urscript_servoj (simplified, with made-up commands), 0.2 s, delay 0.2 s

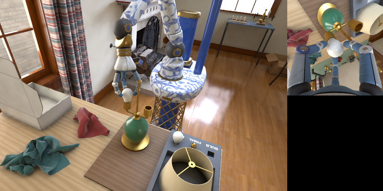R joints 61 17 46 113 9 44 -63, 499 -80 286, 29 24 -93, 71 60 38, 51, tips 0 -33 147, 29 17 147, -29 17 146. Torso joints 553. Base. Camera 1039 202 704, -76 -29 -58, -40 91 7
servoj([1.0625, 0.2882, 0.8073, 1.9679, 0.1658, 0.7646, -1.1064])
rq_move(164)
set_thumb([0.000, -0.033, 0.147])
set_index([0.029, 0.017, 0.147])
set_middle([-0.029, 0.017, 0.146])
set_torso([0.553])
set_base([0.000, 0.000, 0.0000])

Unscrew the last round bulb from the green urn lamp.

servoj([1.0537, 0.2948, 0.8038, 1.9579, 0.1525, 0.7775, -1.1022])
rq_move(182)
set_thumb([0.000, -0.029, 0.147])
set_index([0.025, 0.014, 0.147])
set_middle([-0.025, 0.015, 0.146])
set_base([0.000, 0.000, 0.0001])
